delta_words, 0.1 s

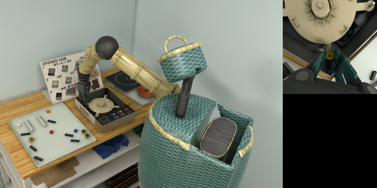R -276 1165 1553, 0 100 -1, -49 -1 -87, 21. Base. Camera 1233, 6 57 82, 100 -10 0

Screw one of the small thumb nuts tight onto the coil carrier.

R up 2 cw 13 open 10 B500500500
